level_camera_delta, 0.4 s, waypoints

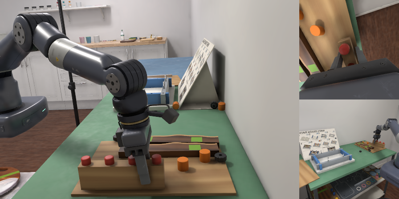R -31 335 549, 12 99 -1, -8 0 -100, 41. Base. Camera 379, -2 28 96, 100 7 0

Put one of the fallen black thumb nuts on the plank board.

R500426509500500500500 B500500500
